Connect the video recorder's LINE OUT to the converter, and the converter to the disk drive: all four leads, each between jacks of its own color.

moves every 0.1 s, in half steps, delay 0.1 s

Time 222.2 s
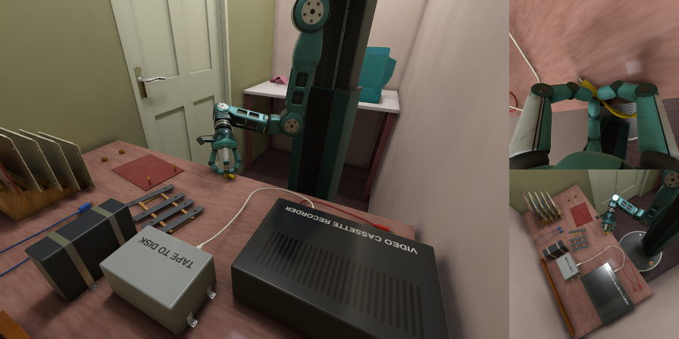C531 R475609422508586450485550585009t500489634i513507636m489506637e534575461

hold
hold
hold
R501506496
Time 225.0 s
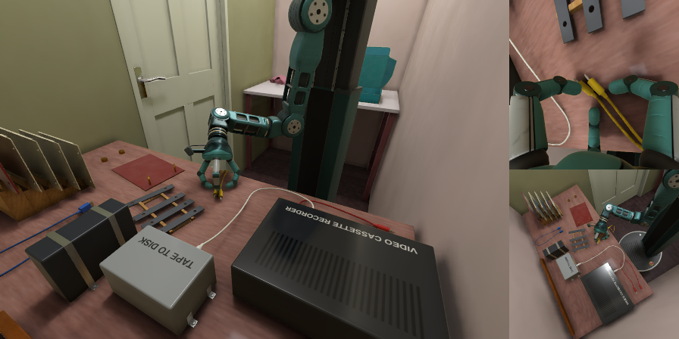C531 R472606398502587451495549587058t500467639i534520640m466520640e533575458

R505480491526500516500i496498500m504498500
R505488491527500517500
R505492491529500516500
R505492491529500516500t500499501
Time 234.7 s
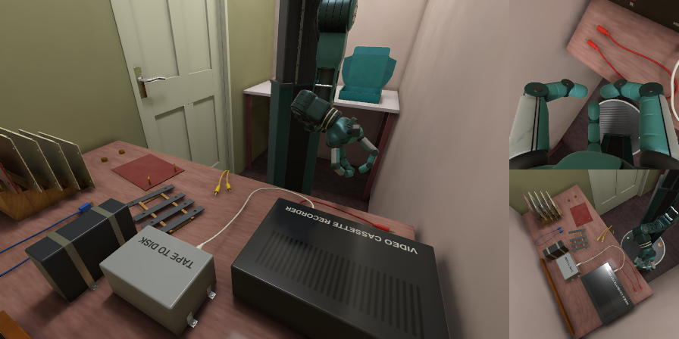C531 R570586387534584458420549533023t500480637i517510636m483510636e563575469

B518500500
B533500500
B545500500
B550500500
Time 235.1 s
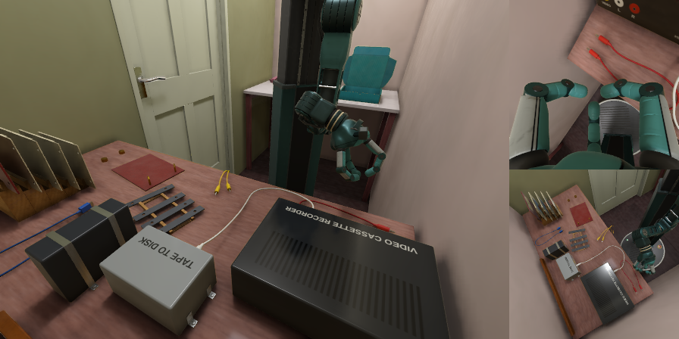C531 R574586372534584457420550533023t500480637i517510636m483510636e567575458

B549500500
B540500500
B526500500
B510500500
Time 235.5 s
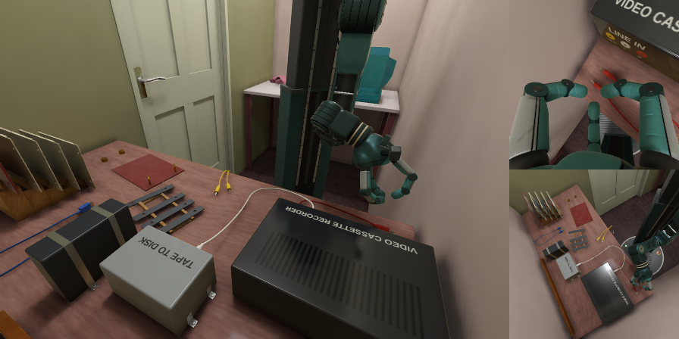C531 R579586356534584458420549534023t500480637i517510636m483510636e572575441

hold
hold
hold
hold
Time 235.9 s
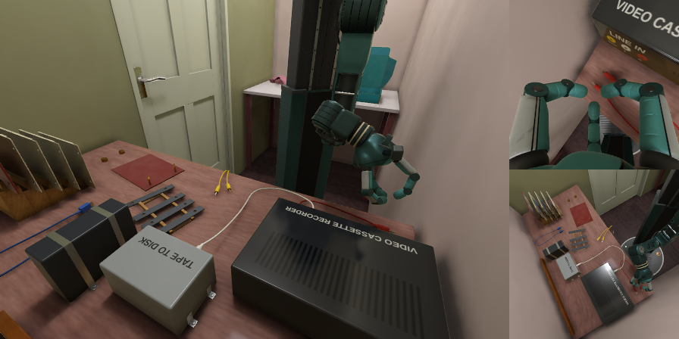C531 R578586358534584457420550533023t500480637i517510636m483510636e572575441

R501504496
R498508496504500498500
R494516495509500495500
R487528487514500493500
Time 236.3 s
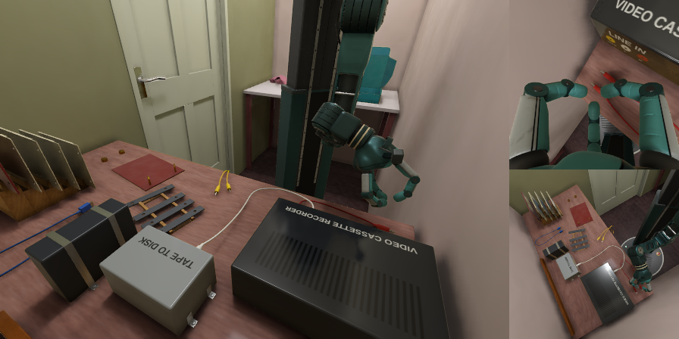C531 R578588357536585460421550535023t500480637i517510636m483510636e571575439

R484540479516502490500
R485546477518502491500
R487546481516502493500
R489536488512500495500
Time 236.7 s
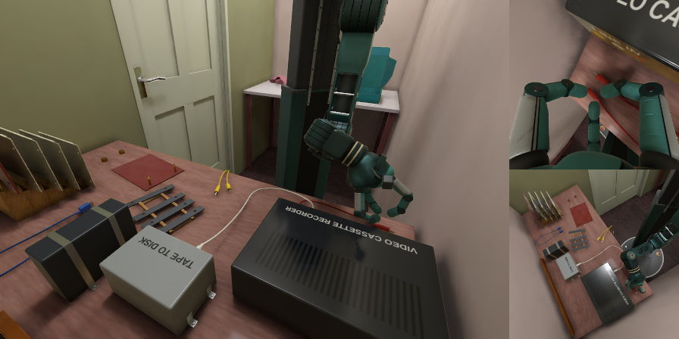C531 R575597353541586471424550542023t500480637i517510636m483510636e568575433

R492524494508500496500
R498514496
R500506497501502498500
hold
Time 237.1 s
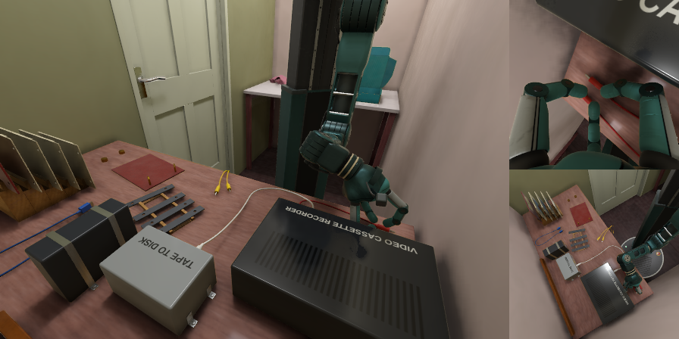C531 R574601352543587474426550545023t500480637i517510636m483510636e567574431

R500502500
hold
R500500500
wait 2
R505508497
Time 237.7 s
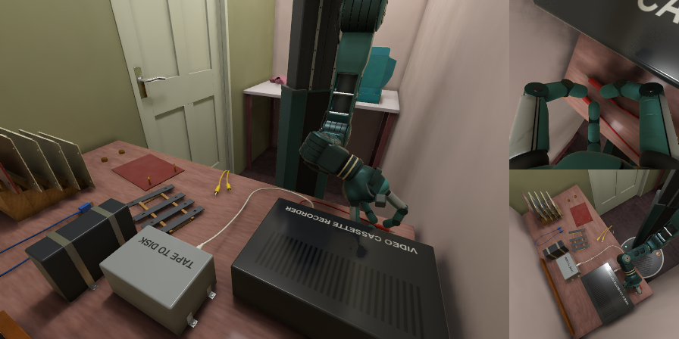C531 R574601352543587474426550545023t500480637i517510636m483510636e567574431

R512518492
R516526490
R515528489
R506524489
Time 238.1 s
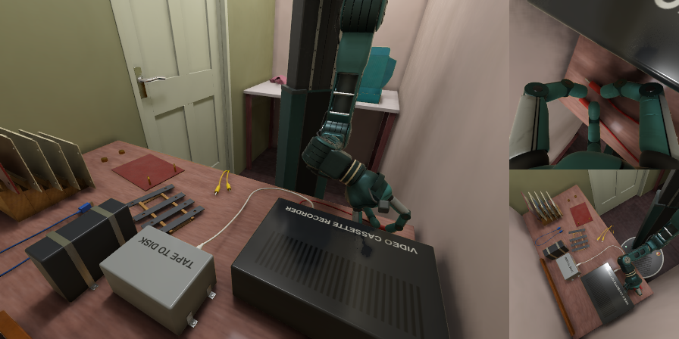C531 R576605350543587474426550545023t500480637i517510636m483510636e567574431

R498518493
R497516497
R498514499
R498508499
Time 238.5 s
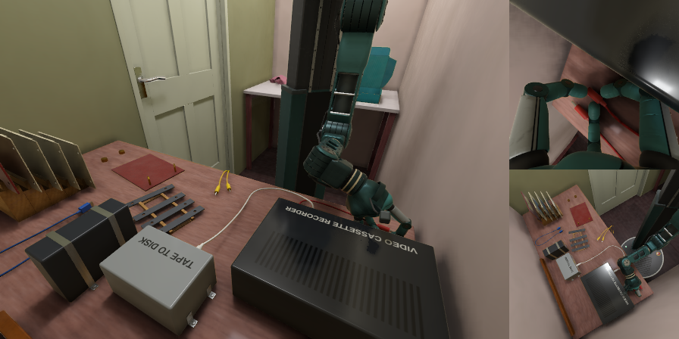C531 R576609349543586474426550545022t500480637i517510636m483510636e567574431

hold
R500508500t500505500i496498501
hold
R500508500t500502499i499499500
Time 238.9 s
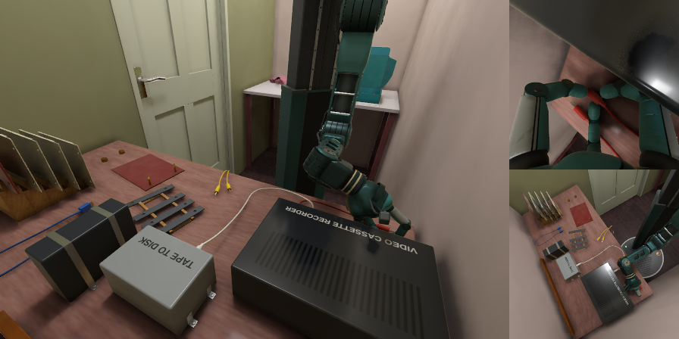C531 R576609348543587474426550545018t500484637i515508637m483510636e567574431

R500508500500500500500i499500498m502499499
Rt500502498i497498497m505497498
Rt500504497i495497496m507496496
R501508498500500500500t500504498m506497497
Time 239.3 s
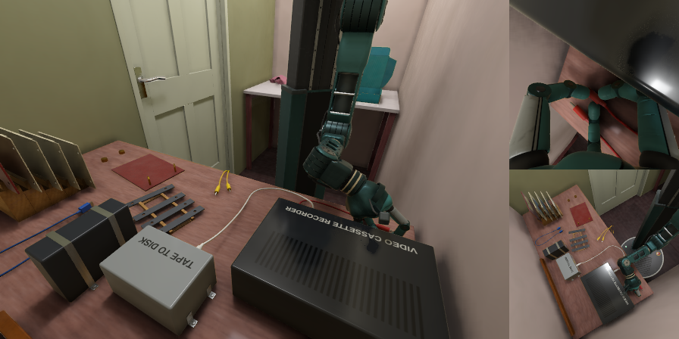C531 R576610349543587474426550545014t500485635i513507634m486508634e567574431

R501506498i496497498m505497498
hold
hold
Rt500500501i495497497
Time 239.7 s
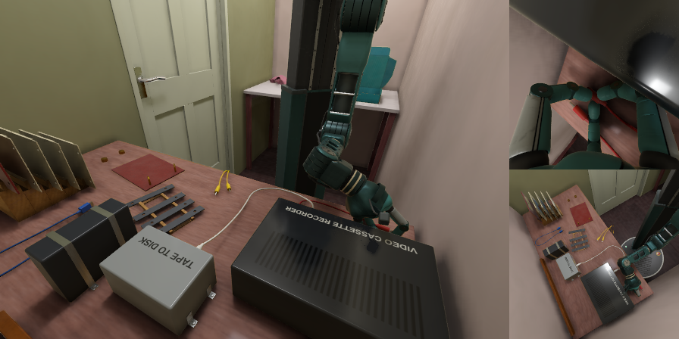C531 R576610349542587474426550545012t500488634i512507635m486508635e567574430

Rm506497497
Rt500501500i496498497m505497497
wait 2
R500496503498506496500t500503499i493496495m508495495
R496480507498516490500t500503498i492495494m509495494
R493454515498524483500t500503498
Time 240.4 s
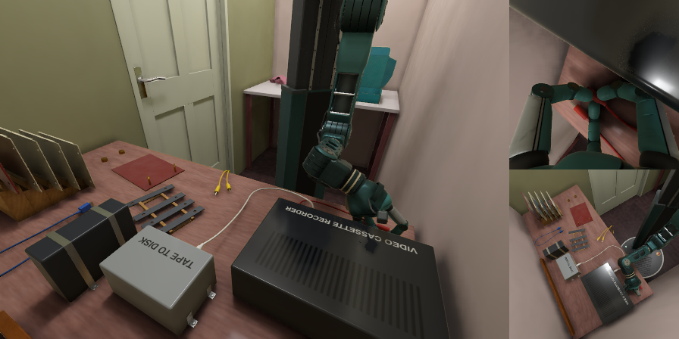C531 R576608349544585471430552549010t500490633i512507635m486508635e568575433

R489430522498530477500t500501499m510495493
R484412529495532478500m509495494
R482402532497530479500
R476400535495526481500
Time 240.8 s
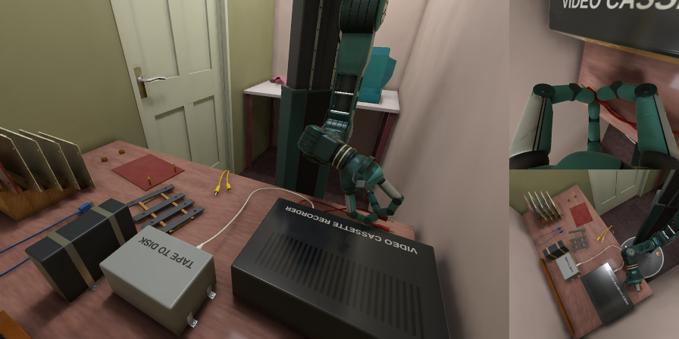C531 R572586356549576457455564562009t500491631i512507635m486508635e572575441

R469404537496524483500
R459410541499522486500
R448420548499520486500
R433438553499520489500t500500501
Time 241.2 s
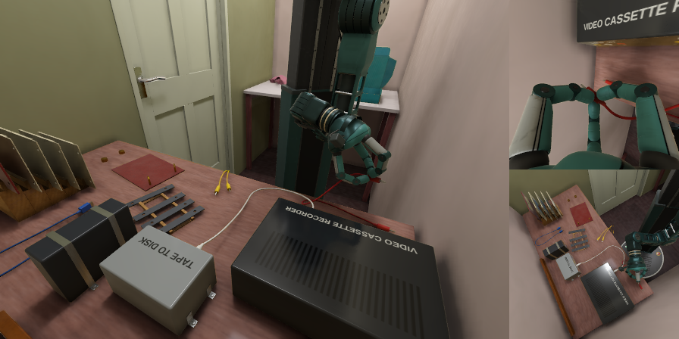C531 R562567365549569447474570566009t500491631i512507635m486508635e574575442

R419458555499520492500
R410482553501518493500
R402500549504518493500m509495493
R398514543502520494500
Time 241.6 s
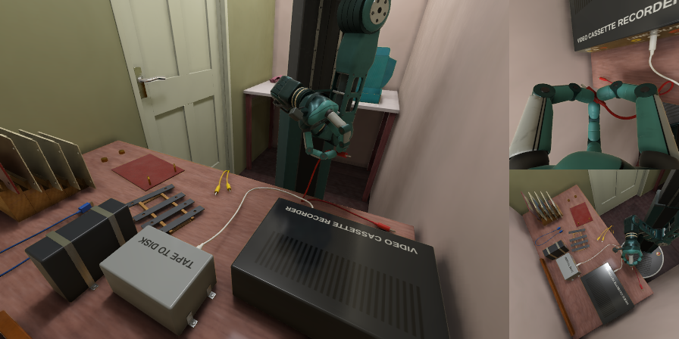C531 R542564376545566440488571570009t500491632i512507635m486508635e568575439

R395524533502520494500
R397534521502520494500
R396542510502520494500
R399548497502520494500
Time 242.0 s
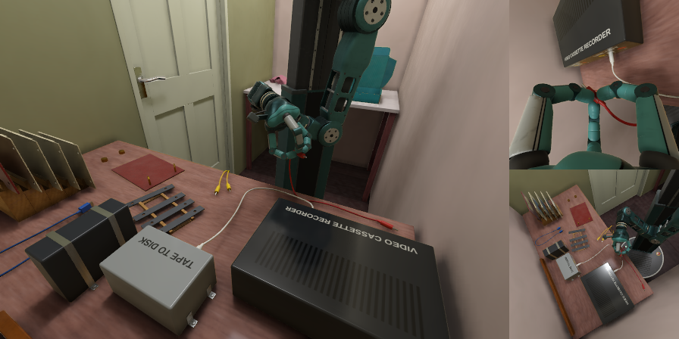C531 R522570380540564435501571571009t500491632i512507635m486508635e558574439

R405552484502520494500
R411554466502520494500
R417554450503522497500
R428552436503524497500
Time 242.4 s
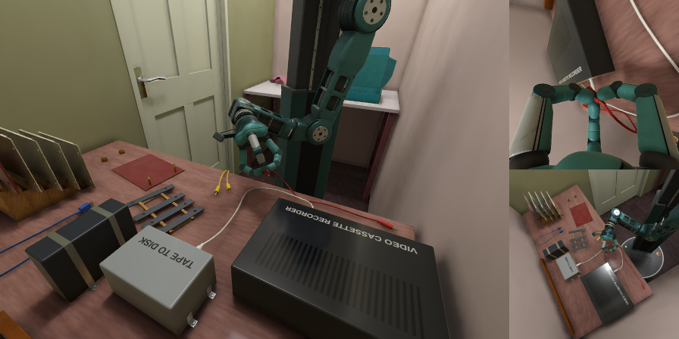C531 R500583371532563429518569570009t500491632i512507635m486508635e550572437

R437550425502524494500
R445548416501526493500
R453546409501530493500
R461542406501536493500
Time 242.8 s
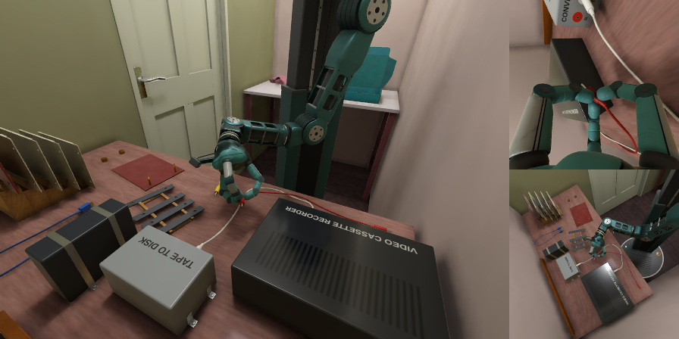C531 R488593353521562424536567565009t500491632i512507635m486508635e545570431

R467540405499542494500
R475534417499544494500
R481528435498542496500
R486518457498532499500t500503500i490494494m511494493
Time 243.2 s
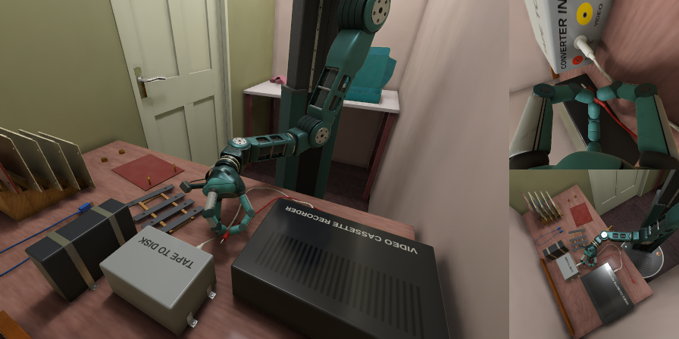C531 R482600337500561421557565550009t500491632i512507635m486508635e548570426

R490510474500520500500
R494504485500510500500
R498502490499506502500t500503499i489494492m512493492
hold
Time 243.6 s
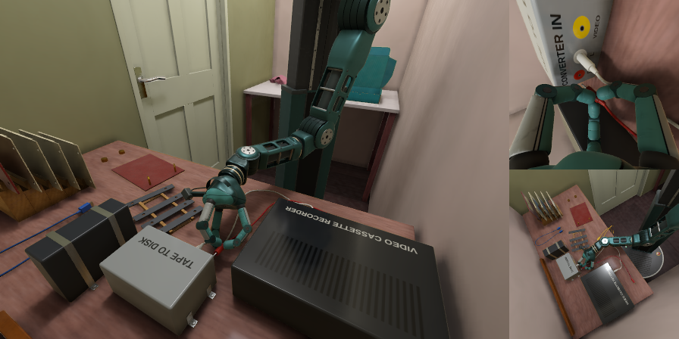C531 R481600334494561421560565546007t500493632i512507636m487508636e549570425

R500500497t500502500
Ri488493492m513493491
hold
hold
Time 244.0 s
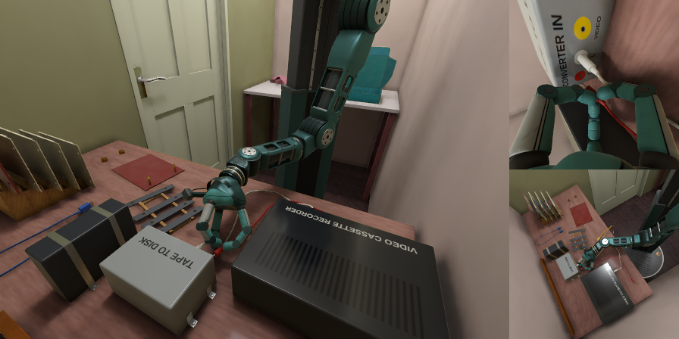C531 R481600334494561421560566545006t500495631i512507637m487508637e549570425

Rt500501501
R498500499501500498500t500501500m513492490
R495500496505500497500i487493490
R489500494509500495500t500501500
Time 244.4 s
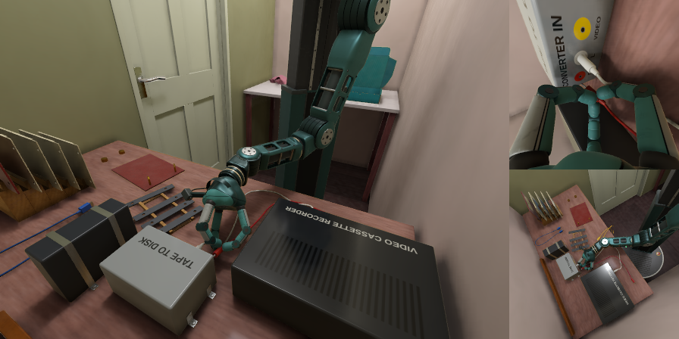C531 R480601333494562422561564547006t500495631i512507637m487508637e548570424

R488500493511500493500
R489500494509500492500
R494500492
R499500492
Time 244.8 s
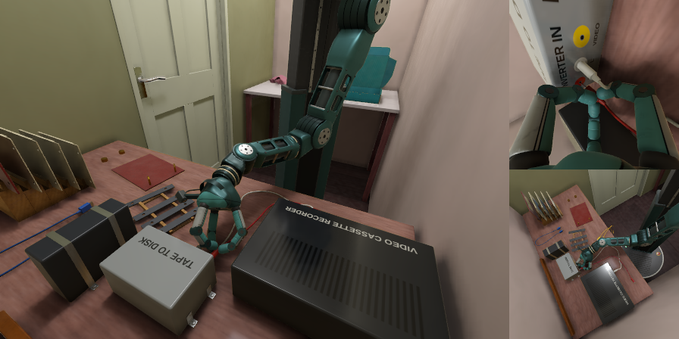C531 R479601332498567426564558550005t500495631i512507637m487508637e545569422

R501500493
R501502493
R498500493
R494496495t500501501
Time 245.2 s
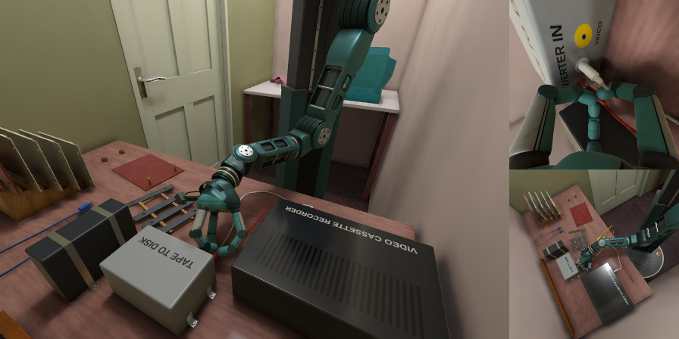C531 R479601331497567426564558550005t500496630i512507637m487507637e545568421

R494496495
R495496496499500502500
hold
hold
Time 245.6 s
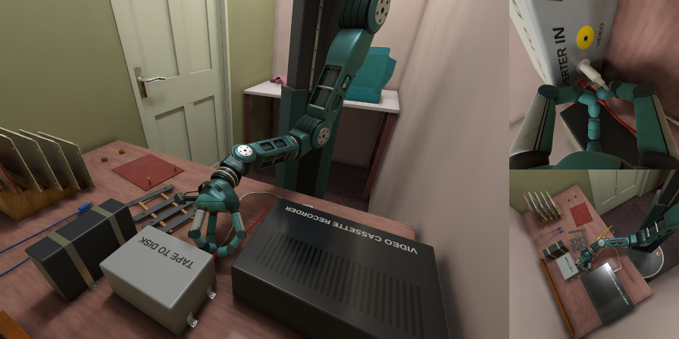C531 R478601331497567426564558550005t500496631i512507637m487507637e545568421

R494494495497502503500i486492489m514492489
R491492495495504503500t500502500m515491489
R492492494492504504500
R491494492493504505500m515491488
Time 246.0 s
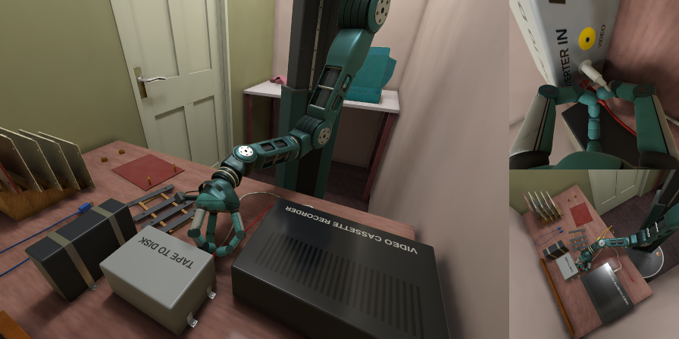C531 R478600330494564423564561546005t500496630i512507637m487507638e545568421

R492494491
R490496490500500500500
R492496491501498498500
R492496494
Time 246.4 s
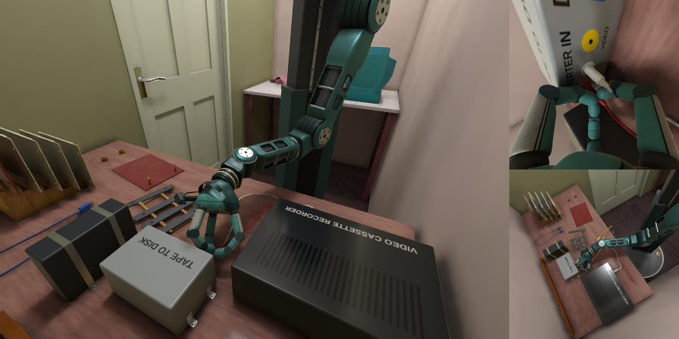C531 R477600329495564423564561547004t500497630i512507637m488507638e545568421

R492496494502498501500
hold
hold
hold
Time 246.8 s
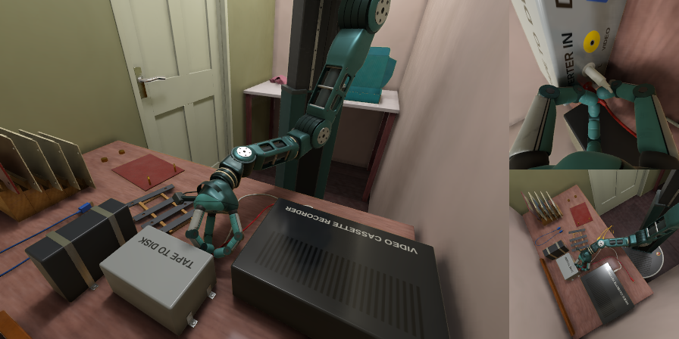C531 R477600329495565424564561548004t500497630i512507637m488507638e544568420

hold
hold
R498498496m514492489
R500498497t500496504i491495493m509495493
R498498499t500489506i499499497m501499497
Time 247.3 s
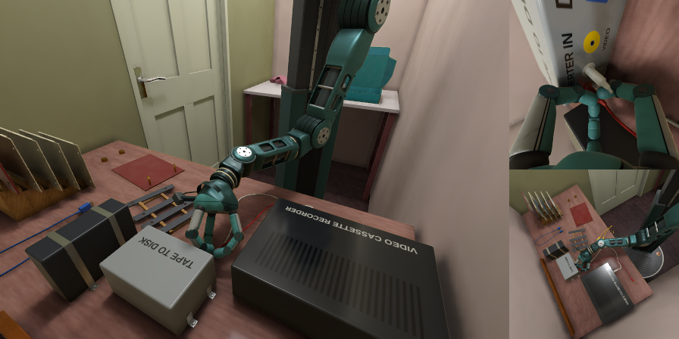C531 R477600329495565424564561547004t500496630i512507637m488507638e544568420

R498498499497500500500t500487506i503502499m498501499
R502500504491502505500t500489504m497502499
R505498509483506512500t500490504i503502500
R505500512480506512500t500492504m499501500
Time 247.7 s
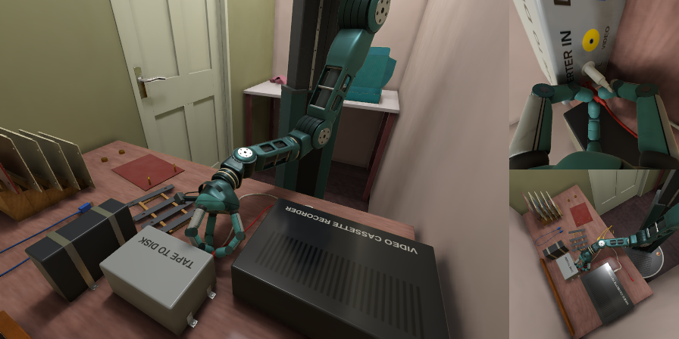C531 R478600330491559420562567541018t500483636i515509637m485509636e547569422

R507502514484504510500t500502501i497498499m502499500
R504500511489504507500t500506499i495497499m504498500
Rt500507499m504498500
Rt500505499i496498500m504498500
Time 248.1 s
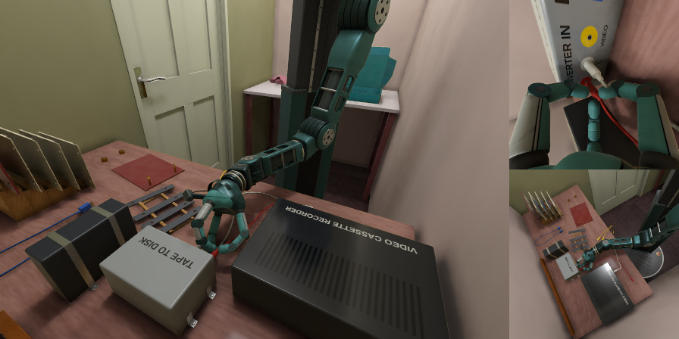C531 R478600332486551415560573534011t500486637i512507636m488507636e550571425

Rt500502498i497498498m502499498
Rt500505496i493496495m507496495
Rt500508495i488493491m511493491
hold
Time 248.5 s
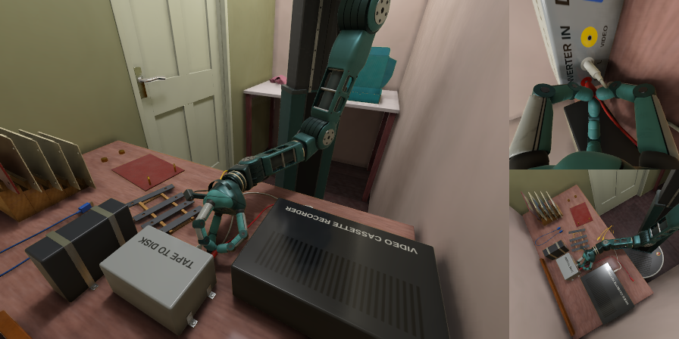C531 R478600332486551415560573534005t500493633i511506636m489506636e550571425

Rt500503498
Rt500501500i489494493m511494493
Rt500494505i498499501m502499501
Ri498499500
Ri497499499m503498500
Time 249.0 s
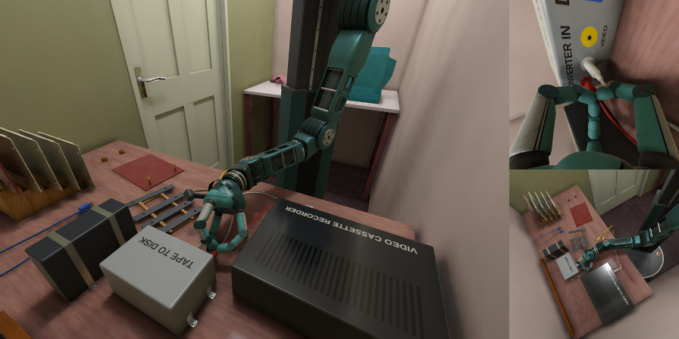C531 R478600332486551415560573534005t500491636i510506637m490506637e550571425

hold
R498500496
R496500492i497498499
R493500489i497498498m503498498
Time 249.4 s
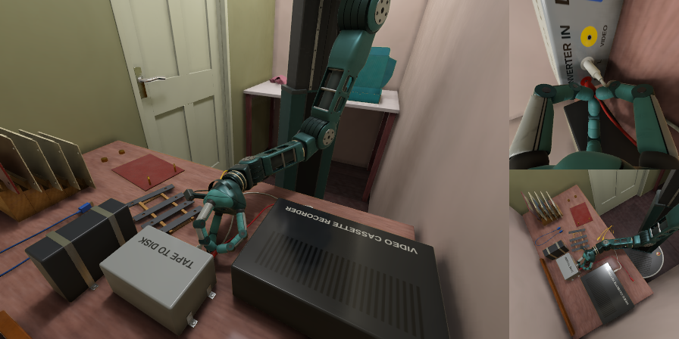C531 R479600332486551415560573534006t500490637i510506637m490506637e550571425

R493500486i496498498
R491500482m504498498
R490498481i495497498
R489496478i495497498m505497499
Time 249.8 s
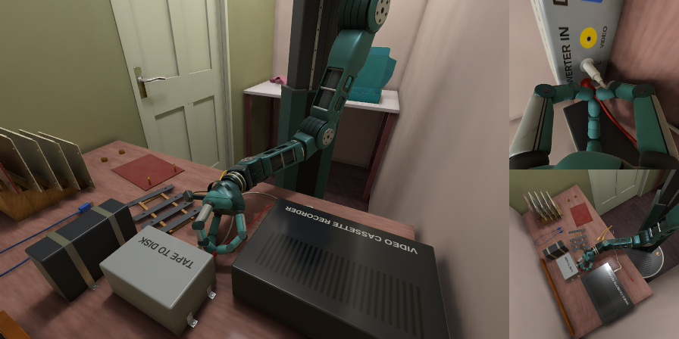C531 R478600331486551415560572534007t500489637i511506637m489506636e549570424

R489496475
R486496473i494497498m506497499
R488500474
R485500474i493496499m507496499
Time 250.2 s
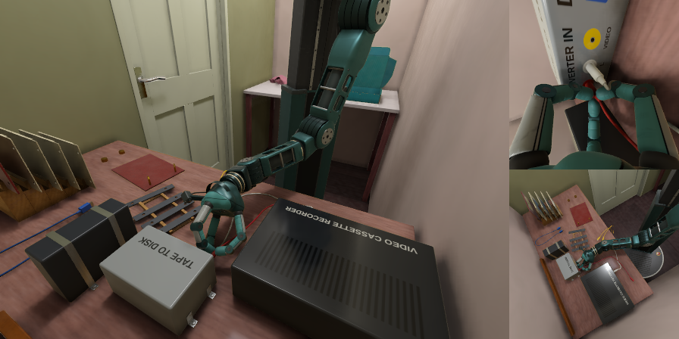C531 R478600330486551415560572534008t500489637i511506636m489507636e548570423

hold
Rm508495499
Ri492496499
hold
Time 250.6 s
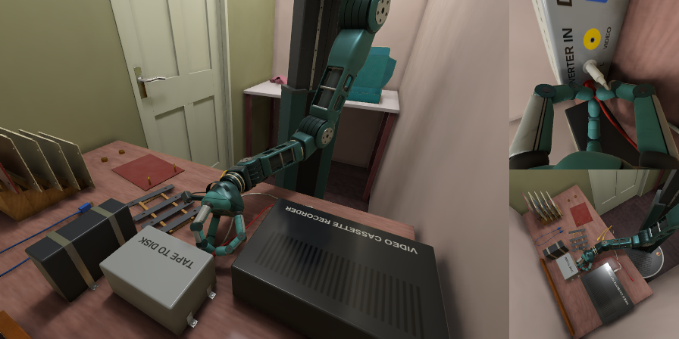C531 R478600330486551415560572534008t500489637i511506636m488507636e547569422

R486500476i492495499m509495499
R493500486i491495498m510494498
R498500499t500496500i495497499m506496499
R500502497t500491500i501500498m500500498
R498502496i502501497m498501497
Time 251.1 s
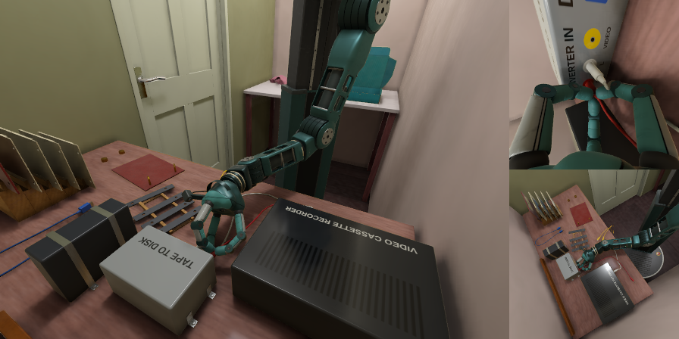C531 R478600331486551415560573534009t500485637i510506637m489506638e549570424

Ri504502498m497502497
Ri504502499m496502499
Ri504503500m495503501
Ri504502500
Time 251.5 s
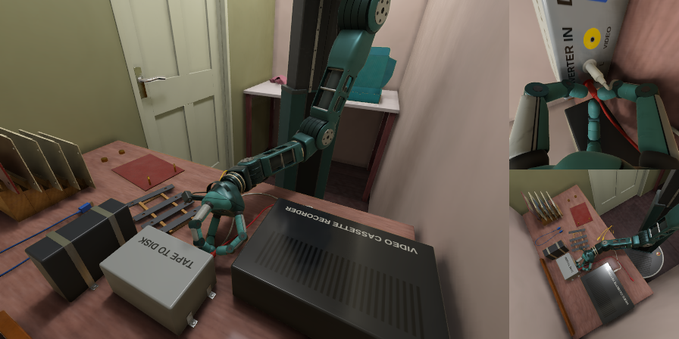C531 R478600330486551415560573534019t500481637i514508635m485508635e549570423

R500500500i504502500
Ri503502501
R502496507
R503492515
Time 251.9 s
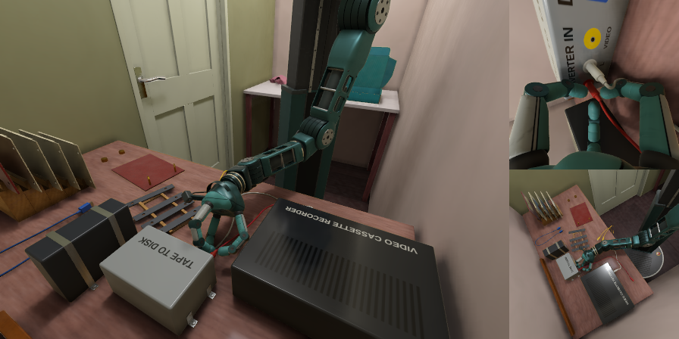C531 R478600330486551415560573534022t500480637i517510635m483510636e549570424

R503484528i501501501
R505476538
R509474546
R510474547i499500500
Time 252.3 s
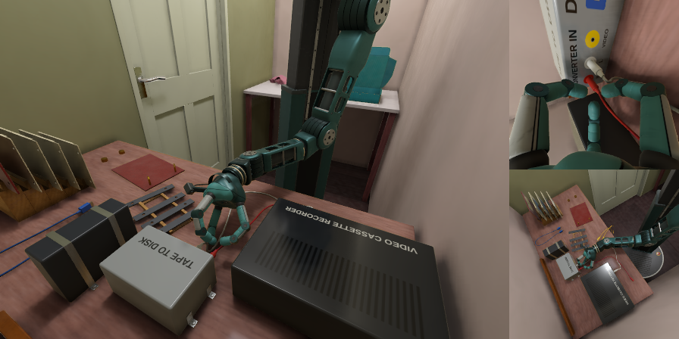C531 R479595339486551415560573534024t500480637i518511636m483510636e553572429

R506478536
R503486521
R502494510
R501496506
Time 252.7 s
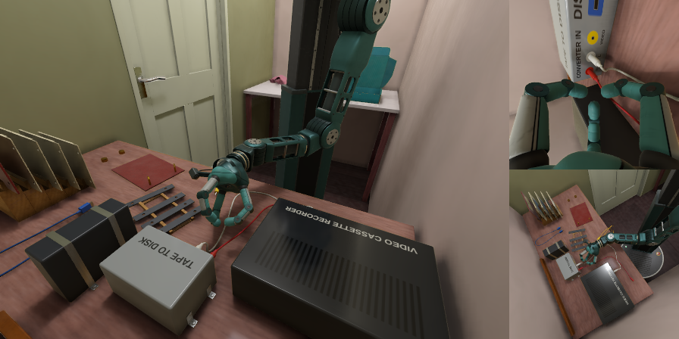C531 R480592344486551415560573534023t500480637i518510636m483510636e556573432

hold
hold
hold
R506494502502494501500
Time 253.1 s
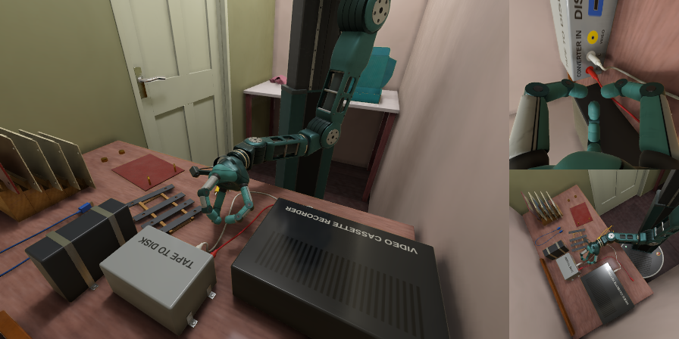C531 R480591345486551415559573534023t500480637i518510636m483510636e556573432

R512488505503490505500
R521482507504484508500
R528478510504478511500
R535474514507474514500
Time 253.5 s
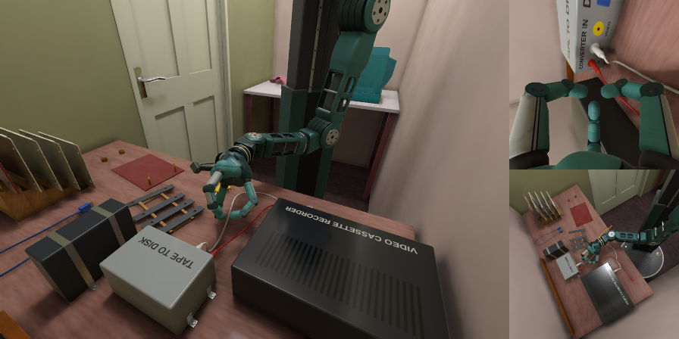C531 R485587347494553416549576544023t500480637i518510636m483510636e556573433

R544470516509470515500
R548472517509468515500
R551474516509468515500
R557478516509468515500
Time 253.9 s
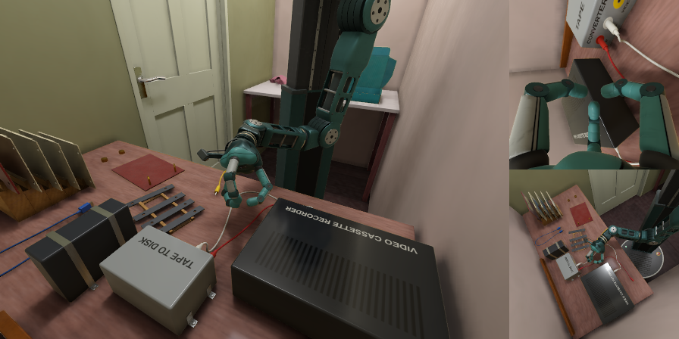C531 R495582350505558419530577557023t500480637i518510636m483510636e557573434

R561480517509468515500
R564484517509468515500
R567488519509468515500
R570492519509468515500
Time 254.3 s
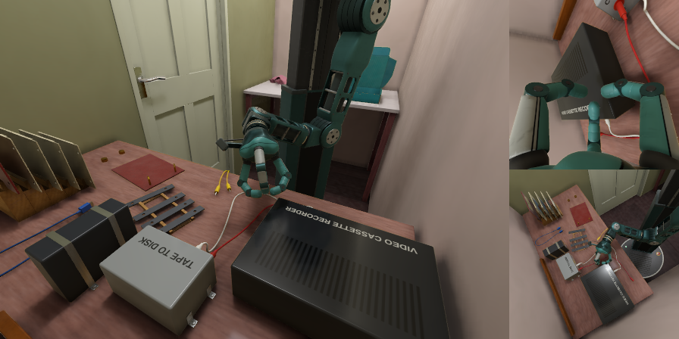C531 R510578354516565426506575566023t500480637i518510636m483510636e559574435

R573494519509468515500
R573498519509468515500
R573504521507466514500
R572510520508466512500
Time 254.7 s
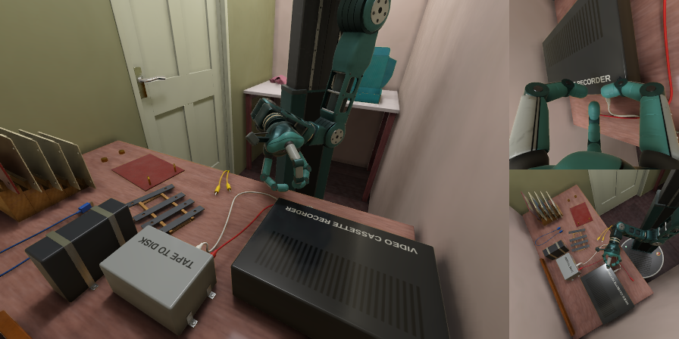C531 R528579359526572436478569569023t500480637i518510636m483510636e563574436

R570514519508466512500
R567520516507466511500
R564526514508464509500
R558532509508464509500
